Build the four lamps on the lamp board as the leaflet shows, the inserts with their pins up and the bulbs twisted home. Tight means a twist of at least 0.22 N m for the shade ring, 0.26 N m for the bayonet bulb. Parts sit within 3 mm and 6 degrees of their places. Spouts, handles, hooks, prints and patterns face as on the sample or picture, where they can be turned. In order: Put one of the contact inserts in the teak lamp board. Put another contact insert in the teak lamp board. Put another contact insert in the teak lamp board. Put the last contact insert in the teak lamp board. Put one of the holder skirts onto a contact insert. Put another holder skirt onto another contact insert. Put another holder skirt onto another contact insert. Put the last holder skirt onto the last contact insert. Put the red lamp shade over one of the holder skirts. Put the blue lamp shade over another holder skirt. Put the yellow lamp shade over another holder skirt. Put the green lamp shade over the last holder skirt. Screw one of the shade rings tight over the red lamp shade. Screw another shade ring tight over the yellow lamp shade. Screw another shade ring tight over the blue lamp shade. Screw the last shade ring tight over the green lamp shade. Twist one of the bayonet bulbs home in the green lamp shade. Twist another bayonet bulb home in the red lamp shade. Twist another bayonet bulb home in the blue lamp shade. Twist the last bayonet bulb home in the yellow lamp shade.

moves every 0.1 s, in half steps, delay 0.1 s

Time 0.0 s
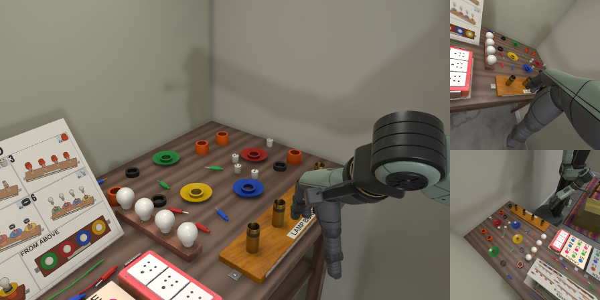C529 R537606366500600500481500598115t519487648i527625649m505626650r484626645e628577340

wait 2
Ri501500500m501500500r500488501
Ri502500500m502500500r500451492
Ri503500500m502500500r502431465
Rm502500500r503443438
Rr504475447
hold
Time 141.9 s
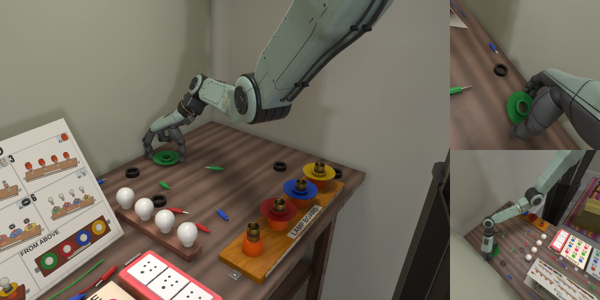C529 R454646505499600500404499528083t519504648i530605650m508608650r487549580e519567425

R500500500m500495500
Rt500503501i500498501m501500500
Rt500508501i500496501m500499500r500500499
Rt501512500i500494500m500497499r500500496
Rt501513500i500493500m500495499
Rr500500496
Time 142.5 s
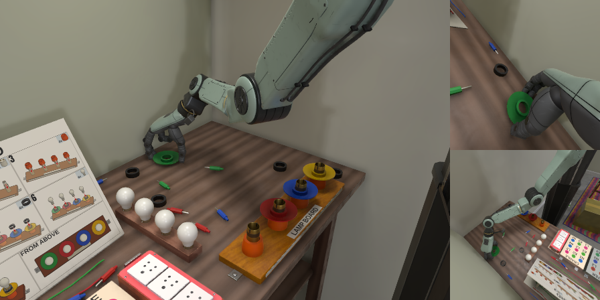C529 R454646505499600500404499528080t519505649i531604650m508605650r487549577e519567425

Ri499494500r500500497
Rr500500497
Rr500501497
hold
Rr500501497
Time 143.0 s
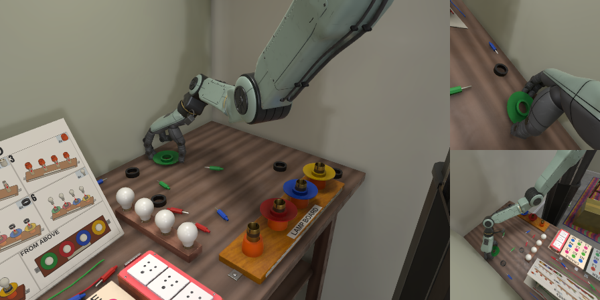C529 R454646505499600500404499528080t519506649i531604650m508605650r487549572e519567425

R507490495
R518474482r500501497
R530464469
R541468454
R552476445r500501499
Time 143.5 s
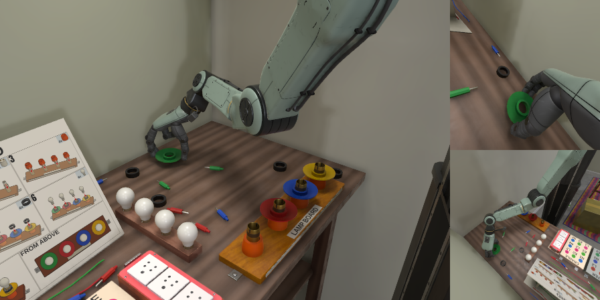C529 R459640500498600501404498528080t519506649i531604650m508605650r487551568e524575415

R561482438
R568482431
R572482425
R573482423
R573482423
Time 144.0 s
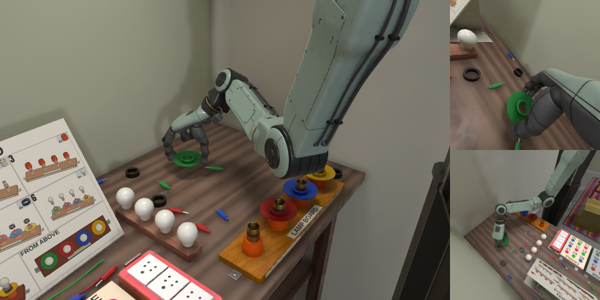C529 R477635481498600501404498528080t519506649i531604650m508605650r487552567e536586393

R573482423
R569480421
R563480416
R556482412
R548482407
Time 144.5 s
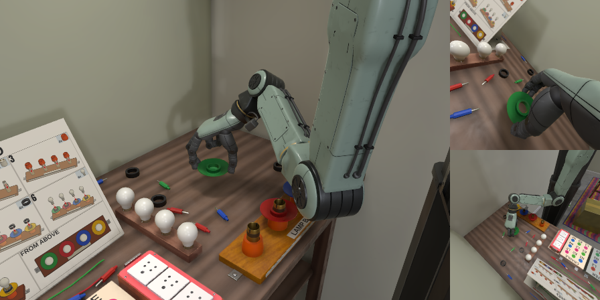C529 R496629459498600501404498528080t519506649i531604650m508605650r487552567e544590369

R539480402
R533480399
R531482399
R529482401
R529482399
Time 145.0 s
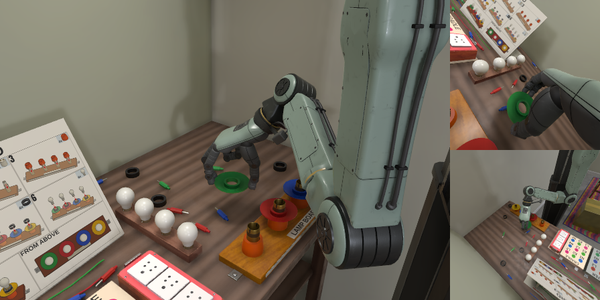C529 R506624432498600501404498528080t519506649i531604650m508605650r487552567e547587342

R529482399
R529484403
R526488406
R520502426
R513518453
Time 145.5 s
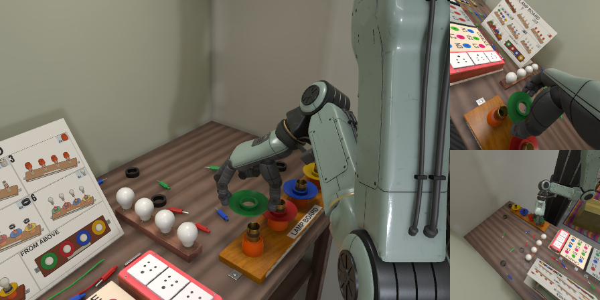C529 R514619405498600501404498528080t519506649i531604650m508605650r487552567e542576315

R506520479
R503512492
hold
hold
hold
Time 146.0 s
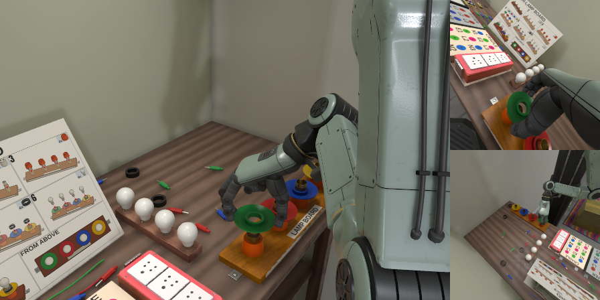C529 R515623400498600500404498528080t519506649i531604650m508605650r487552567e540574311

hold
R498504500
R498510498
R500512498
R500510500
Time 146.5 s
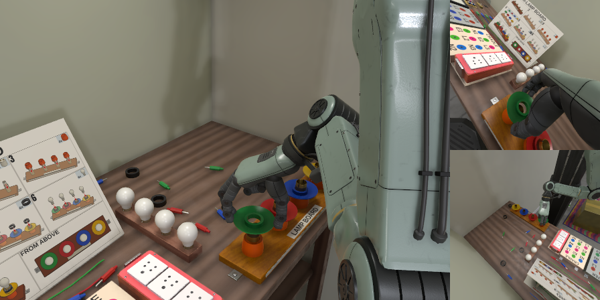C529 R515624400498600500404499528080t519506649i531604650m508605650r487552567e540574311

R500510500
R500510500
R500510500
R500510500
R500510500
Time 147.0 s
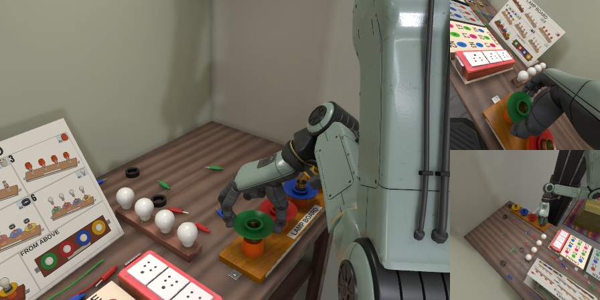C529 R515627400498600500404498528080t519506649i531604650m508605650r487552567e540574311

R500510500
R500512500
R500512500
R500510500
R500510500
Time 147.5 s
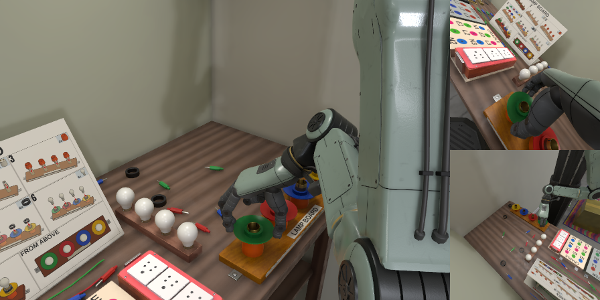C529 R515630400498600500404498528080t519506649i531604650m508605650r487552567e540574311

R500510500
R500510500
R500510500
R500508500
R500506500
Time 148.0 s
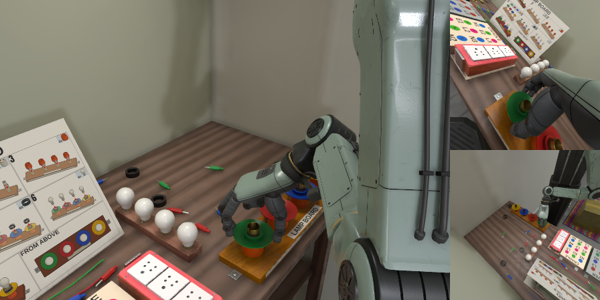C529 R515633400498600500404498528080t519506649i531604650m508605650r487552567e540574311

hold
hold
R500500500t500509500i500496500m500497500
R500498500t500503500i500498500m500499500
R500498500t500499500i500501500m500501500
hold
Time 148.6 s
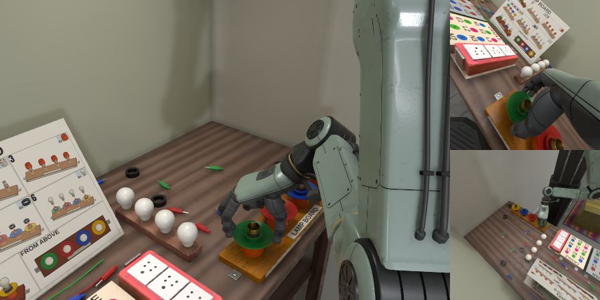C529 R515633400498600500404499528081t519505648i531605650m508605650r487552567e540574311

Rt500499500i500501500m500501500
Ri500501500m500501500
Rt500497500i500503500m500503500
Rt500494500i500507500m500507500r500499503
Rt500493500i500509500m500509500r500499506
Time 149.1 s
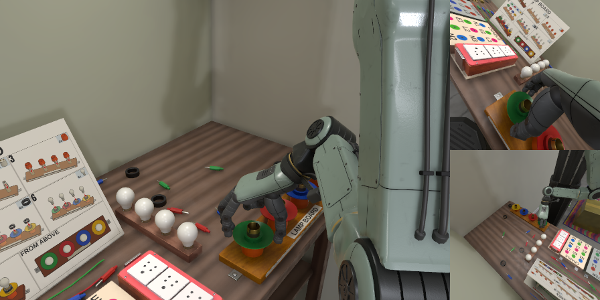C529 R515633400498600500404498528090t519501649i531610650m508610650r487551568e540574311

Rr500499506
Rr500499507
R500494500t500503500i499498500m500498500r500498507
R500468500t500507500i499495500m500493500
R500440502500498500500t500510500i500492500m500490500
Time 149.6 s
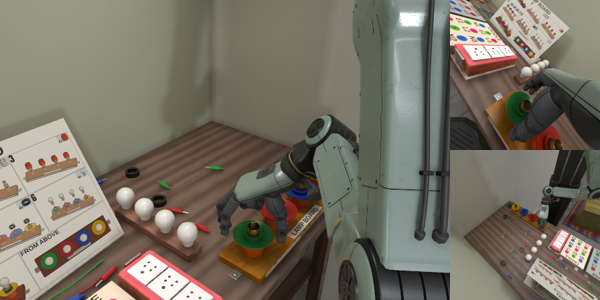C529 R515630400498600500404498528094t519500649i530613650m508613650r487548579e540574311

R497420508500496500500t500510500i500490500m500490500
R494412521t500511500i500489500m500490500
R484434551498496500500t500511500i500489500m500490500
R475466580498496500500t500511500i500490500m500490500
R469496597500496500500t500503500i500496500m500495500
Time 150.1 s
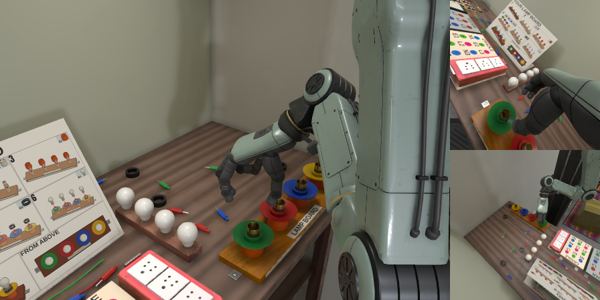C529 R512612410499600500403499525060t519517649i531596650m508596650r487548580e545582327

R467516599500496500500t500502500i500496500m500496500
R467522597t500499500i500499500m500499500
R470524595500498500500t500504500i500497500m500497500r500500499
R470524595502496500500t500502500i500499500m500499500r500500501
R469524597502496502500t500502500i500498500m500499500r499500500
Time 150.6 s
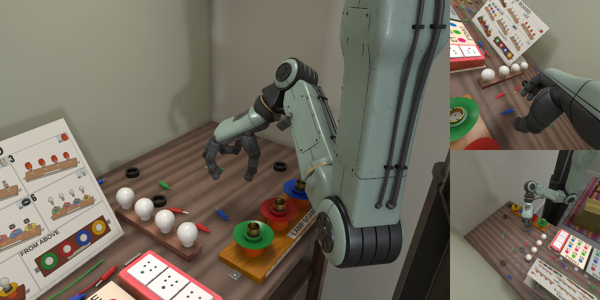C529 R503618437500600500402500521053t519520649i530592650m508592650r487548579e546589357

R467526597i500500499m500501500r500500501
R462526594502498500500i500500499
R450526585502496500500i500501500
R436526573502496500500
R423528560r500500499
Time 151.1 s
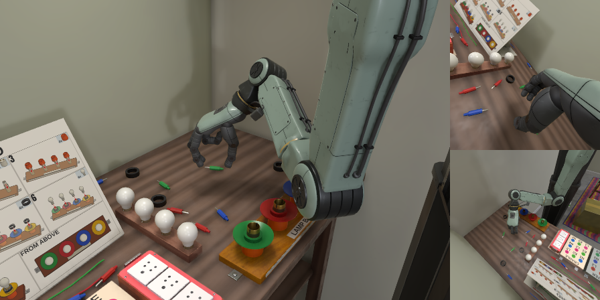C529 R490625462500600499402500518053t519520649i531592650m508593650r487548580e540588381

R412528547502498500500
R407526538502496502500
R404524532504496502500
R404526530
R404526530502498502500
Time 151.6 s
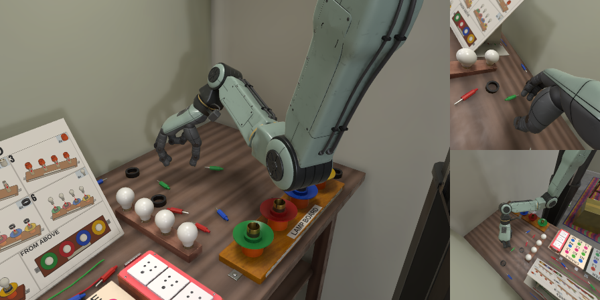C529 R464632473501600499401501515053t519520649i530592650m508593650r487548579e530584396

R404526532502496502500
R404526532502496502500
R408524528
R419522525502498500500
R435518521
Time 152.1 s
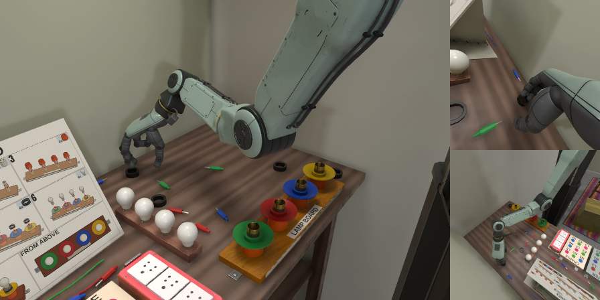C529 R438638481501600499401501512053t519520649i530592650m508593650r487548579e515574411

R454514515502498502500
R477508508
R492504503
hold
hold
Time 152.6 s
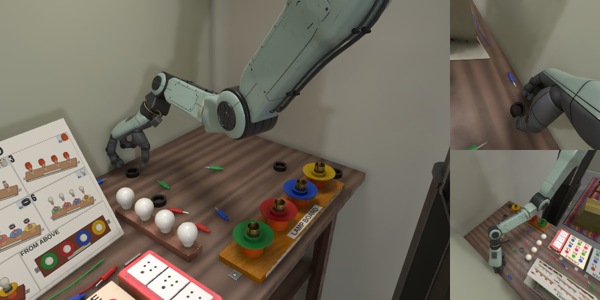C529 R432640483500600500401500511053t519520649i530592650m508593650r487548579e510570415

hold
R500512500
R502522500
R502522500
R500518500
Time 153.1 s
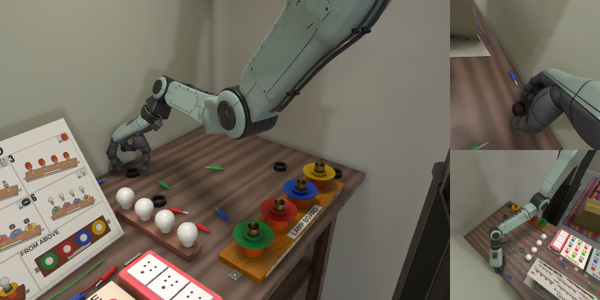C529 R432644483500600500401500511053t519520649i530592650m508593650r487548579e510570416

R500510500
R500504500
hold
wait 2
R500502500t500503500i500497500m500497500
R500504498t500505500i500495500m500495500
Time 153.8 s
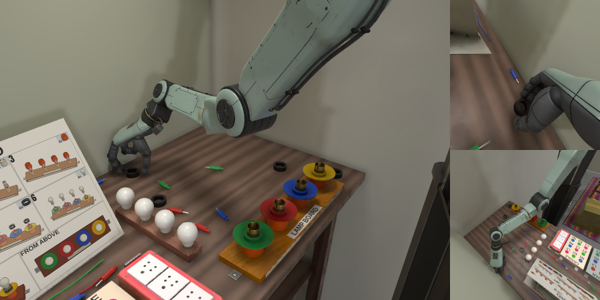C529 R432646484500600500401500511053t519520649i530592650m508592650r487548579e510569416

Ri500495500m500495500
Rt500504500i500495500m500495500
Rt500504500i500495500m500495500
Rt500504500i500495500m500495500
Rt500504500i500495500m500495500
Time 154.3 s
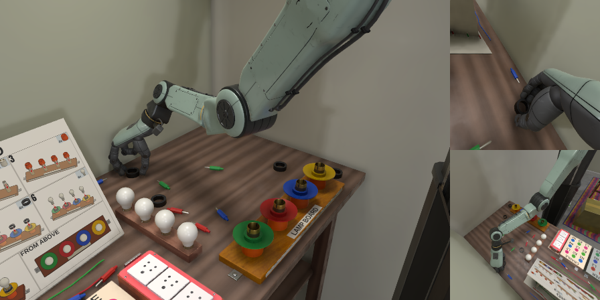C529 R432646483500600500401500511038t520527649i530584650m508584650r487548579e510569416

Rt500499500i500495500m500495500
Rt500503499i500499499m500499499
Rt501511498i500498499m500498499r500500498
Rt501517497i499496499m500496498r500500496
Rt501516497i499494499m500494498
